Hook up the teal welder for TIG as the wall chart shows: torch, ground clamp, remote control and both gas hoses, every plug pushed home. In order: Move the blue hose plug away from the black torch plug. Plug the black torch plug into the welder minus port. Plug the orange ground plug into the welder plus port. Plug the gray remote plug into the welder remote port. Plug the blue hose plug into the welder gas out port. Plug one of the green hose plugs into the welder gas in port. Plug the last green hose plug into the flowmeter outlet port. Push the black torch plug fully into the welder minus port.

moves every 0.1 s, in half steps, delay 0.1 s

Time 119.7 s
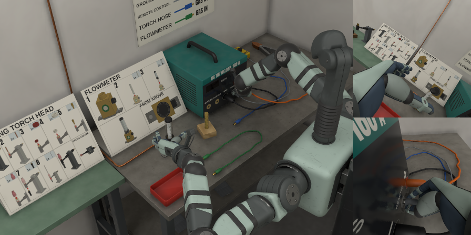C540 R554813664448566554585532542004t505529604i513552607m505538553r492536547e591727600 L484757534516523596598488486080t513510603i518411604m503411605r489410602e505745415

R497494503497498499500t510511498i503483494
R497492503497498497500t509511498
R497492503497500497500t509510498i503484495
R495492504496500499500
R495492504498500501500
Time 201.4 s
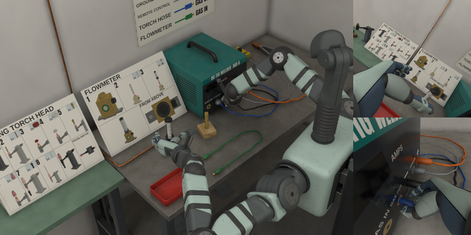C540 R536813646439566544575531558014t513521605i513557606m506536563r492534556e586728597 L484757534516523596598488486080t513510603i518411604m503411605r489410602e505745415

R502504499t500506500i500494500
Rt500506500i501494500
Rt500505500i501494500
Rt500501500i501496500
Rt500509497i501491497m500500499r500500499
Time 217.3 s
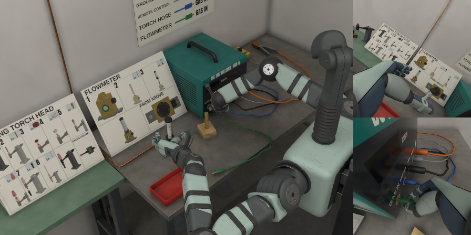C540 R526813637446570547582531549002t511529604i513550606m505538553r492536547e575732587 L484757533516523596598488486080t513510603i518411604m503411605r489410602e505745415

R497496511503502501500
R497496511t510527487
R495498512501502502500t505527487i506469484
R493498511501504502500
R493500511
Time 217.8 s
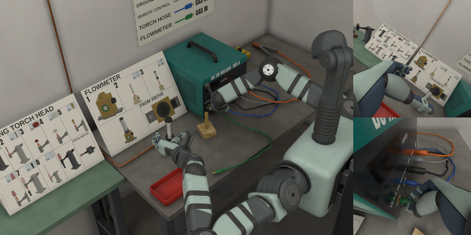C540 R526813638447569548583531547001t508530603i513550606m505538553r492536547e574732587 L484756533516523596598488486080t513510603i518411604m503411605r489410602e505745415

hold
R495500510
R495498510501502502500
R495498510
hold
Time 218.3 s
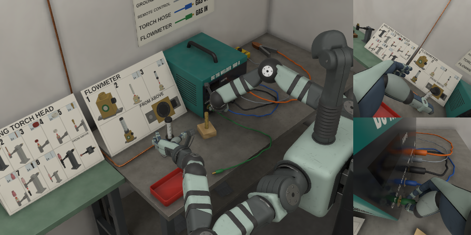C540 R526813638447570549583531546001t506531603i513550606m505538553r492536547e574733587 L484756533516523596598488486080t513510603i518411604m503411605r489410602e505745415

hold
R494498508503502501500
R492498507503504501500
R492496507501504502500
R492496507501504502500
R492496509
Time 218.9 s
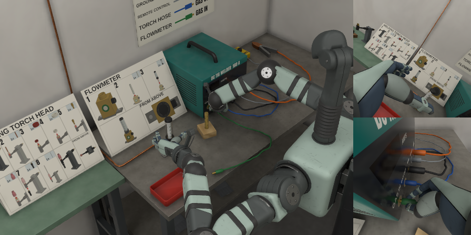C540 R526813638449570551585531543000t505532602i513551606m505538553r492536547e572734585 L484756533516523596598488486080t513510603i518411604m503411605r489410602e505745415

hold
R493500511503500501500
hold
R492500509501500502500
hold
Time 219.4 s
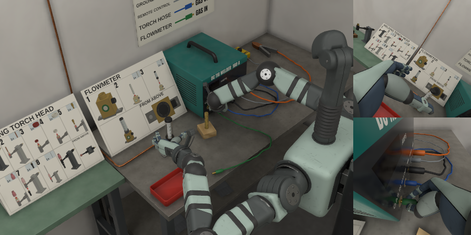C540 R525813639450570552585530542000t504532602i513551606m505538553r492536547e572735585 L484756533516523596598488486080t513510603i518411604m503411605r489410602e505745415

hold
R492498509t512524489i506468482
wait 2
R496498508503494501500
R499498504503488501500t513524489i506468483
R501500504501486502500
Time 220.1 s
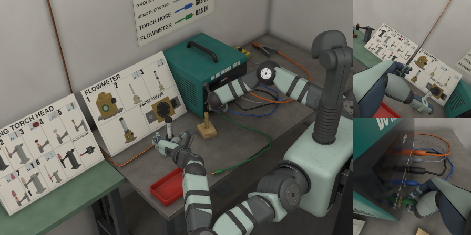C540 R526813638448570550584530545000t505532602i513550606m505538553r492536547e573734586 L484757533516523596598488486080t513510603i518411604m503411605r489410602e505745415

R503498503501486502500
R501498502501490502500
hold
hold
Rt508520492i504475489
Rt503507498i501491497
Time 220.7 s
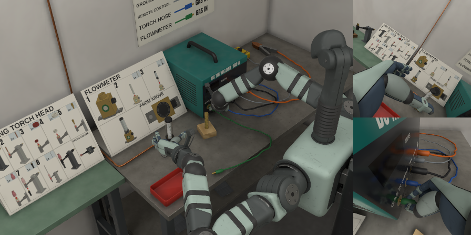C540 R526813638445569546581530551001t507531603i514550606m505538553r492536547e575731588 L484757533516523596598488486080t513510603i518411604m503411605r489410602e505745415

Rt500499500i499500500
Ri500501500
Rt501499500
Ri501500500
Rt501497500i500502499
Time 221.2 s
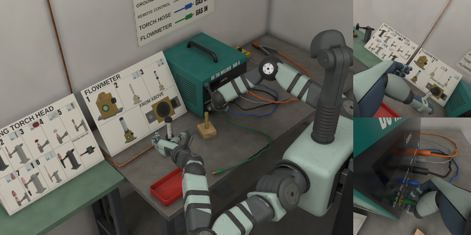C540 R525813639444569546580530551005t506528603i513553607m505538553r492536547e575731587 L484757534516523596598487486080t513510603i518411604m503411605r489410602e505745415

Rt502493500i499506498m500499502r500499502
Rt504492501i499507498m500498504r500498505
Rt504495501i499504500m500499506r500498506
Rt504498501m500499506r500499505
Ri500499500m500500505r500499504
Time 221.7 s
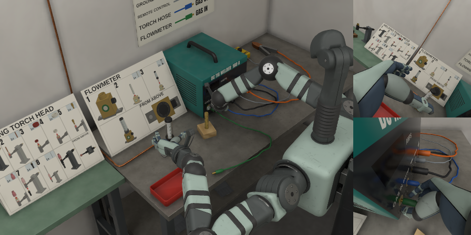C540 R525813638444569546580531551015t511521604i512559605m505536559r492534553e575731588 L484757534516523596598488486080t513510603i518411604m503411605r489410602e505745415

Rm500501503
Rm500501501
Rm500501501
R510500497506496505500m500500501
R512502492511492507500
R514502491511490509500
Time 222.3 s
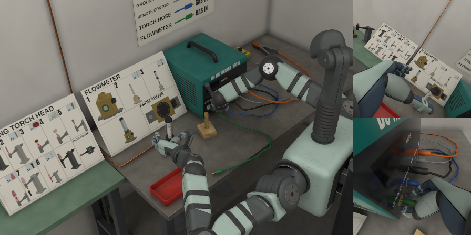C540 R526813638442567547579531554014t512521604i513558605m506537562r492533555e576730588 L484757534516523596598488486080t513510603i518411604m503411605r489410602e505745415

R514502491511490507500
R508502493506494505500
R503500497
hold
hold
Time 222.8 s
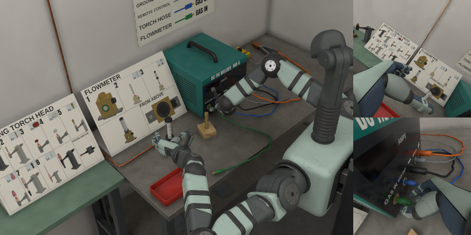C540 R527813636437561547574531560014t512521604i513558605m506536562r492533555e577729589 L484757534516523596598488486080t513510603i518411604m503411605r489410602e505745415

R503498501500502500500t500501500
R501498502500504500500t500505500i500496500
hold
Rt500504500i500496500
Rt500504500i500496500
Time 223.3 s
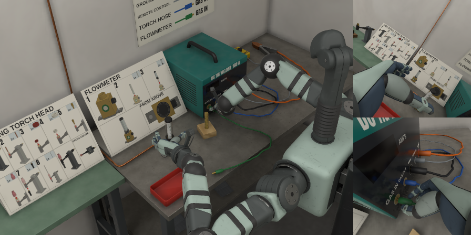C540 R527813637437561548575530559008t512525604i513555605m506536562r492533555e577730589 L484757534516523596598488486080t513510603i518411604m503411605r489410602e505745415

Rt500504500i500496500
Rt500504500i500496500
Rt501500500i500499500
Rt501508497i501492497m500500499r500500499
Rt502517493i503484493m500500497r500500498
Rt502523490i504478490r500500497
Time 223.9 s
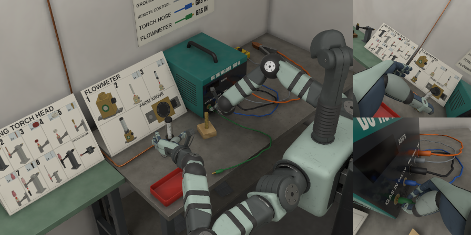C540 R527813637438561548575530559003t513528604i513551605m506537562r492533555e577730589 L484757534516523596598488486080t513510603i518411604m503411605r489410602e505745415

Ri504480491m500500497
R503496501497502499500m500500497r500500498
R503496501497502497500r500500498
R501496502497502499500m500500497r500500498
R501498502497504499500
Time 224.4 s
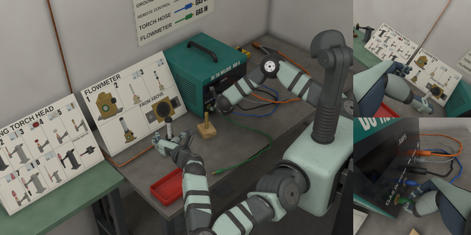C540 R527813637439563548576530557002t512530604i513550604m506537557r492533551e577730588 L484757534516523596598488486080t513510603i518411604m503411605r489410602e505745415

R501498502m500500497r500500498
hold
hold
R499498503500504500500t504522490i504478490m500501498r500501499
R497498503500508500500t504523490r500501499
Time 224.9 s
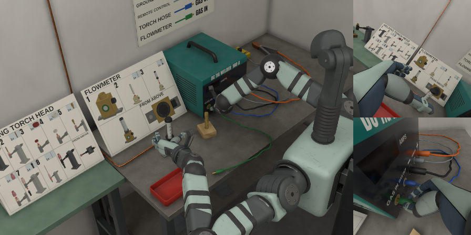C540 R527813637440564548577530556001t512530604i513550604m506537554r492533549e576730588 L484757534516523596598488486080t513510603i518411604m503411605r489410602e505745415

R495498504501508502500t505523490
R494498506501508502500t504524490i504476489r500501499
R492498507501508502500
R492498507501508502500
R492498507
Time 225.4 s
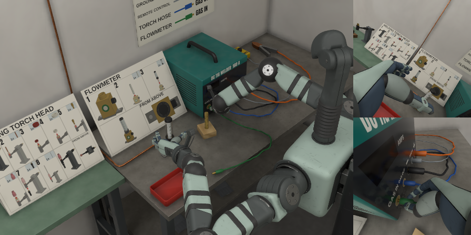C540 R526813637444564553582531549001t509531603i513551605m506538553r492535547e573733586 L484756533516523596598488486080t513510603i518411604m503411605r489410602e505745415

R492500509502504499500
R495500510
R495500510501500502500
R495498512
hold
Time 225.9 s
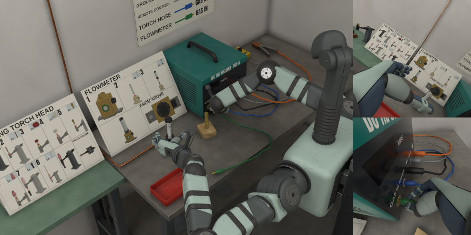C540 R526812637446564555583530547000t507532603i513551605m506538553r492535547e573734585 L484756533516523596598488486080t513510603i518411604m503411605r489410602e505745415

R493498511
R492500509
hold
Rt511522490r500501499
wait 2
R497502505501494502500
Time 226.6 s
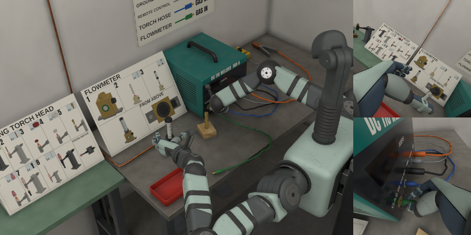C540 R526812638446564555583530546000t505533602i513550605m506538552r492536547e573734585 L484756533516523596598488486080t513510603i518411604m503411605r489410602e505745415

R499502504501490502500
R501500504501488502500
R503500501500488500500
R503500501
hold
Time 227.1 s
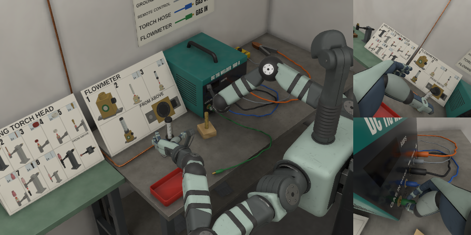C540 R526812638442564550579530553000t507532603i513550605m506538552r492536546e575731587 L484757534516523596598488486080t513510603i518411604m503411605r489410602e505745415

hold
Rt505512496i502488496
Rt499500500i500499500
Rt500499500i500501500
hold
Rt501500500
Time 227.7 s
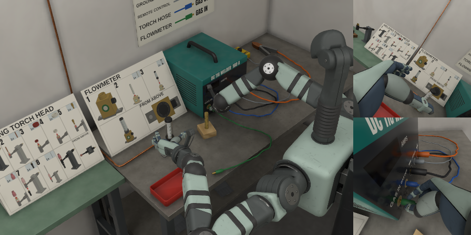C540 R526812638442564550579530553003t506530603i513552605m506538552r492536546e575731587 L484757534516523596598488486080t513510603i518411604m503411605r489410602e505745415

Rt501499500i500501500
Rt501495500i500505500
Rt504491500i500508500m500500502r500499504
Rt504492501m500498506r500498506
Rt504496501i500502500m500498507r500498506
Ri499499500m500499506r500499505
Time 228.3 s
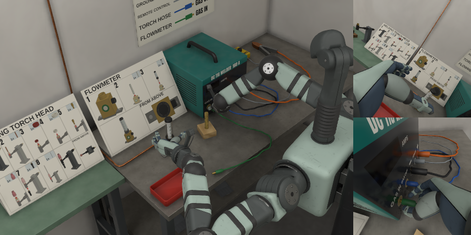C540 R526812638442564550579530554013t510522604i513559605m506537555r492535550e575731587 L484757534516523596598488486080t513510603i518411604m503411605r489410602e505745415

Rm499501504
Rt501500500i500499500r500500502
hold
R507500496498498501500m500500501
R513502489497492499500
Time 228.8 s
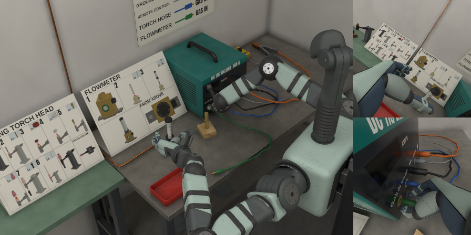C540 R526812638442564550579530554014t512521604i513558605m505537561r492534555e576730588 L484757534516523596598488486080t513510603i518411604m503411605r489410602e505745415

R519504486495488497500
R520506485494488495500
R517506488495492497500
R508506493
hold
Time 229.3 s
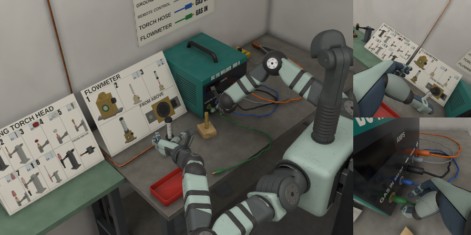C540 R530814634439567542575531559014t512521604i513558605m505536562r492534555e579728590 L484757534516523596598488486080t513510603i518411604m503411605r489410602e505745415

hold
hold
hold
R506500500t500501500
R506500500500498500500t501505500i500496500
hold
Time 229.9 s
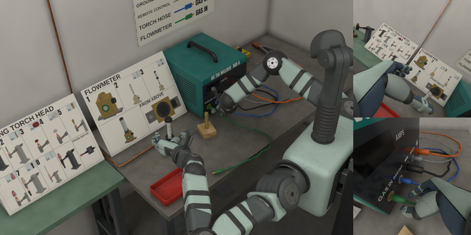C540 R530814634439567542575531559013t512521604i513558605m505536562r492534555e579727590 L484757534516523596598488486080t513510603i518411604m503411605r489410602e505745415

Rt500504500i500496500
Rt500504500i500496500
Ri500496500
Rt500504500i500495500
Rt499504500i500495500
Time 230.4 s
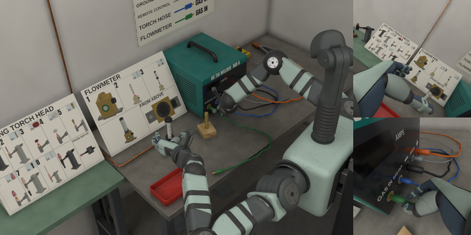C540 R530814634439567541574531560004t513528604i513552605m505536562r492534555e579727590 L484757534516523596598488486080t513510603i518411604m503411605r489410602e505745415

Rt500502500i501495500
Rt500499500i501495500
Ri500495500
Rt500502500i500497500
Rt501508498i501494497
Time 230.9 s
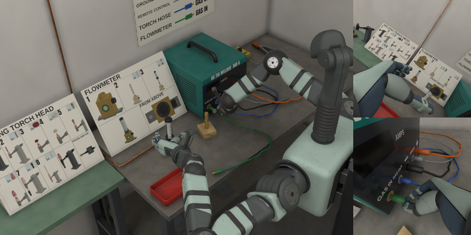C540 R530814634439567541574531560000t512528605i514546606m505536562r492534555e579727590 L484757534516523596598488486080t513510603i518411604m503411605r489410602e505745415

Rt501510498i501492497m500500497r500500497
R501498502t501510497
R499496504t501512497i501493497
Ri502492497m500500497r500500498
Ri501492497r500500498
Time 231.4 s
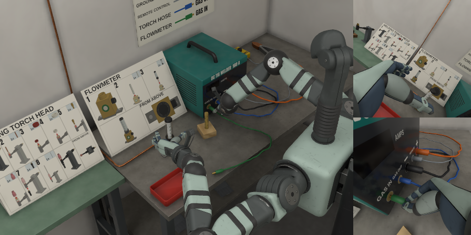C540 R530814634439568541574531560000t512529605i514543605m505536559r492534552e580727590 L484757533516523596598488486080t513510603i518411604m503411605r489410602e505745415

Rm500500498r500501498
Ri501492497
hold
R497498505
R495496506501502502500m500500501r500500501
R494496508
R492496509502504499500
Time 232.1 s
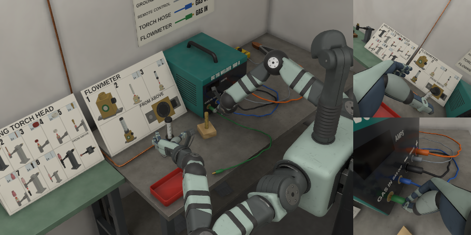C540 R530814634439568542575531559000t512529605i514544606m505536557r492535551e579728590 L484756533516523596598488486080t513510603i518411604m503411605r489410602e505745415

R490496509
R490498509501504502500
R491500511
R491500511
R492498513501502502500
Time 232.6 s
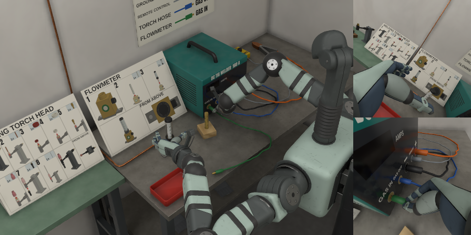C540 R530814634441568543577530557000t511530605i514544606m505536558r492535551e578729589 L484756533516523596598488486080t513510603i518411604m503411605r489410602e505745415

R492496513501504502500
R490496514
Rt503513496i502489496m500500499
R489496512503500503500t503514496i502488496r500500499
Rt504516495i503487495m500501498
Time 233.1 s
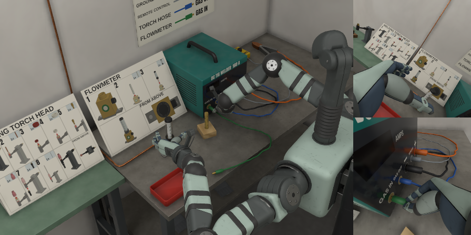C540 R529814635442568544578530555000t510530605i514544606m505536557r492535551e578729589 L484756533516523596598488486080t513510603i518411604m503411605r489410602e505745415

Rt503514496r500500498
hold
Rt501511497i497489496
Rt501510497i495491497m500500501r500500501
R492498509
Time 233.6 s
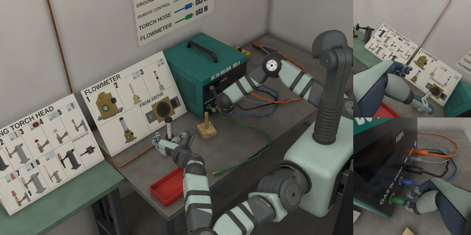C540 R529813635442568545578530555000t509531605i516545606m505537556r492535549e577729589 L484756533516523596598488486080t513510603i518411604m503411605r489410602e505745415

R497502503501496502500
R503504497501494502500
R506502494500494500500
R508502493500494500500t505511497m500499501r500500501
Rt504511497
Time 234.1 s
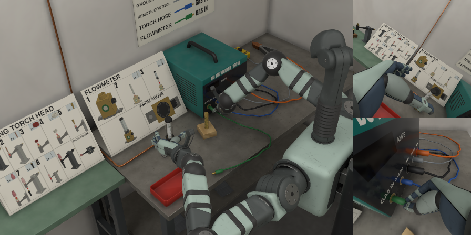C540 R529814635440567543575530558000t509531605i514544606m505537557r492535550e578728590 L484757534516524596598487486080t513510603i518411604m503411605r489410602e505745415

R506500494
hold
hold
R503500497
R500498500t504506498i501496498m500500501r500499501
Rt504497500i500506500m500500503r500499503
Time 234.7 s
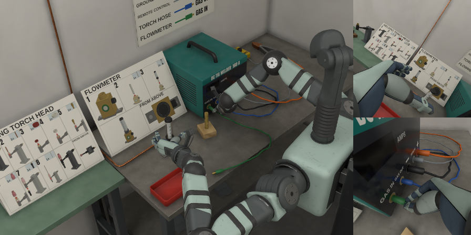C540 R529814635439567543575530559000t509531605i514544606m505536558r492535551e579728590 L484757534516523596598488486080t513510603i518411604m503411605r489410602e505745415

R502500499t504491500i499513500m500500505r500499504
R504500499t503491499i499515499
R506498498i499511498
Rt500497500i499505499
hold
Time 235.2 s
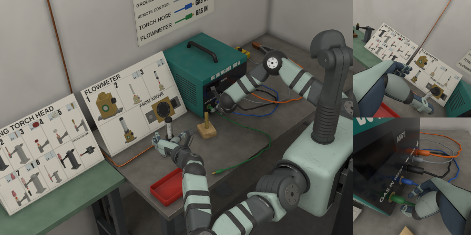C540 R529814634439567542575530559014t513521604i513558605m505536563r492534555e579727590 L484757534516523596598488486080t513510603i518411604m503411605r489410602e505745415

hold
R510482493
R516464484
R526454475
R534454468500498500500
R545458469502490499500
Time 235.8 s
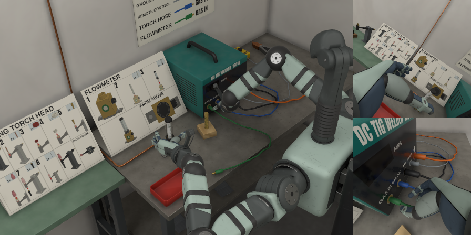C540 R533806630439567542574531559014t513521605i513558605m505536563r492534555e584719589 L484757534516523596598488486080t513510603i518411604m503411605r489410602e505745415

R555468474506482498500
R555484489508474498500
R549498501508468498500
R546504506508466498500
R546506506510466497500
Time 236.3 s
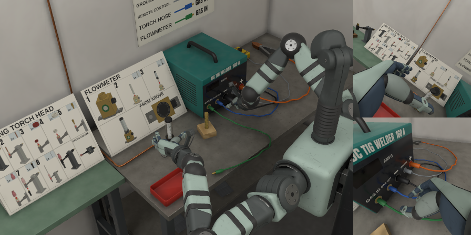C540 R546801625432566531559525577014t513521605i513558605m505536563r492534555e598711594 L484757534516523596598488486080t513510603i518411604m503411605r489410602e505745415

R548506506510466499500e570504541
R548504506508468499500e586510546
R548504506508468498500e604514545
R549504508510466497500
R549504508510466497500
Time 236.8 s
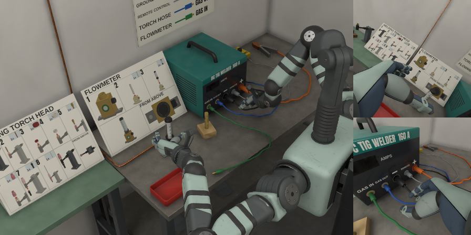C540 R558803626426566514532517593014t513521605i513558605m505536563r492534555e624714605 L484757534516523596598487486080t513510603i518411604m503411605r489410602e505745415

R549504508510466497500e662552520
R550504507510466497500e660562502
R550504505510466497500e644566486
R544504501510464497500e603542474
R540506500510464497500e544490473
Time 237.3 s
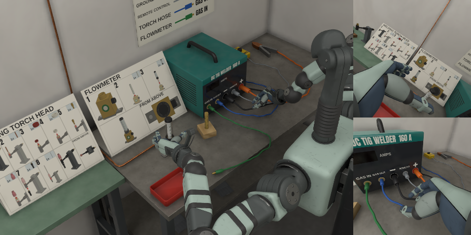C540 R571805627426567495502509600014t513521605i513558605m505536563r492534555e663728605 L484756534516523596598488486080t513510603i518411604m503411605r489410602e505745415

R543506503511464496500e503458478
R544504505511466496500e491458484
R541502504508468499500e488470489
R539502502508470499500e488482495
R532502500506478498500e487486498
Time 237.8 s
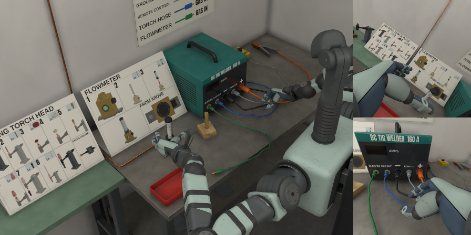C540 R582806627431569478470500595014t513521605i513558605m505536563r492534555e662718600 L484757534516523596598488486080t513510603i518411604m503411605r489410602e505745415

R521500500504486499500e490492501
R510500499502492499500e494498502
Re496500501
hold
hold
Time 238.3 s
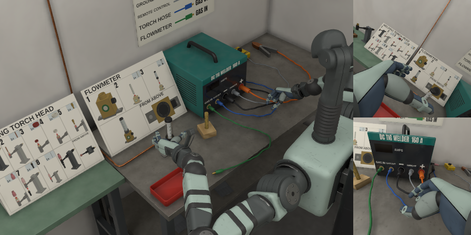C540 R585807627434571474461498592014t513521605i513558605m505536563r492534555e660717600 L484757534516523596598488486080t513510603i518411604m503411605r489410602e505745415

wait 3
R499500496
hold
hold
R502498499
hold
B500502500
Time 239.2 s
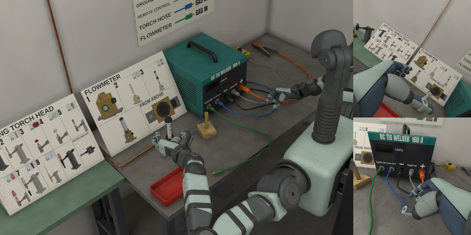C540 R585807627434571474461498592014t513521605i513558605m505536563r492534555e660717601 L484757534516523596598488486080t513510603i518411604m503411605r489410602e505745415

B499510500
B498521500
B497531500
B497540500
B496548500
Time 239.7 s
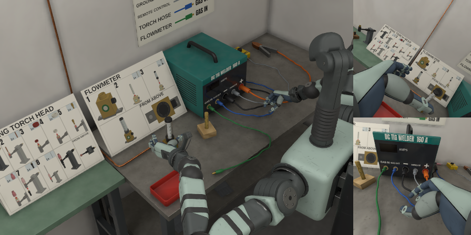C540 R579807619434570474461498592014t513521605i513558605m505536563r492534555e653717590 L478756526516524596598488486080t513510603i518411604m503411605r489410602e498746404

B496555499
B495559499
B495562500
B495563500
B495563500
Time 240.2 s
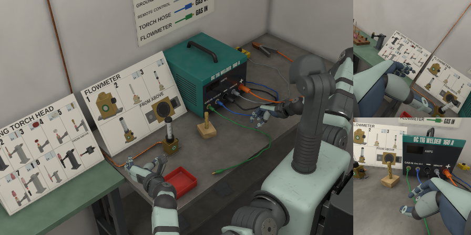C540 R560807593434571474461498592014t513521605i513558605m505536563r492534555e633717563 L459756500516524596598488486080t513510603i518411604m503411605r489410602e478745378

B495560500
B495555500
B496548500
B496541500
B497532500
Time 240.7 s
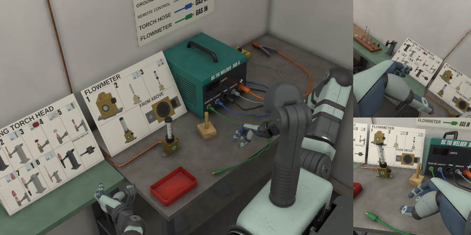C540 R542806567434571474461497592014t513521605i513558605m505536563r492534555e616717539 L440757474517523596598487486080t513510603i518411604m503411605r489410602e460745354

B498522500
B499511500
hold
hold
hold
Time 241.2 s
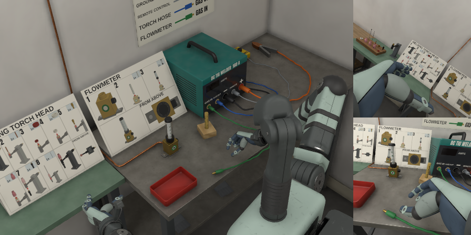C540 R537807561434571474461498592014t513521605i513558605m505536563r492534555e613717534 L436757468517523596598488486080t513510603i518411604m503411605r489410602e457745349

hold
hold
hold
hold
hold
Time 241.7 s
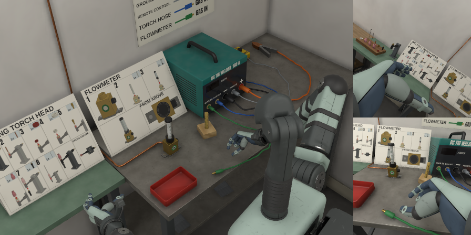C540 R537807561434571474461498592014t513521605i513558605m505536563r492534555e613717534 L436757468517523596598488486080t513510603i518411604m503411605r489410602e457745349

R489516491e488514514
R476536483500502500500e474530529
R466548477e476546537
R462552474e488562535
R470552478501502502500
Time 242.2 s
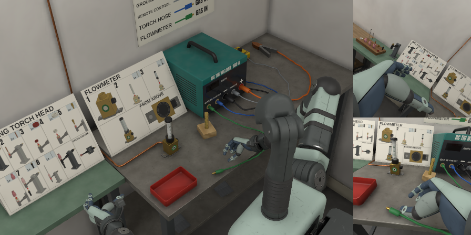C540 R531815557434571474462498592014t513521605i513558605m505536563r492534555e608727541 L436756468516523596598488486080t513510603i518411604m503411605r489410602e457745349

R480548483
R488538489
R494526495
R499520498
R501514497
